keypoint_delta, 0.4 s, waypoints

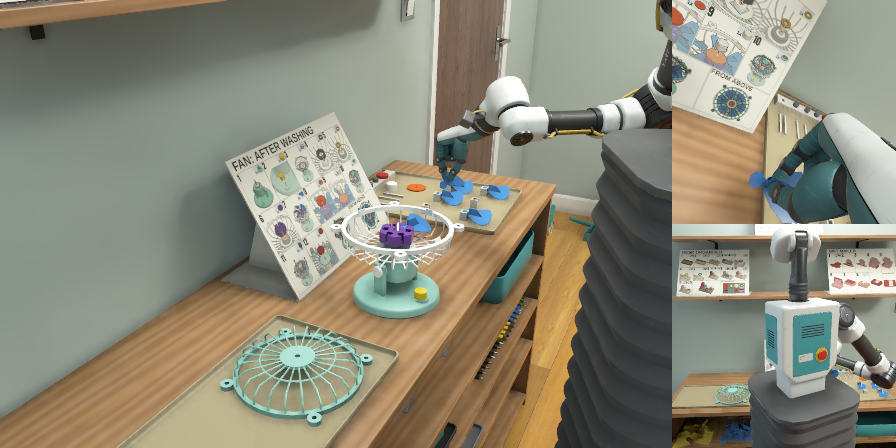R 238 464 1291, -6 100 8, -68 -10 73, 0, tips 15 40 124, 17 53 125, 7 45 63, -10 42 56, -22 42 51. Base. Camera 627, -1 41 91, 100 2 0

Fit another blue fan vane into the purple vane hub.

R465476449498501497489501483t501512496i502490496m500500500r500499501l501500500 B500500500
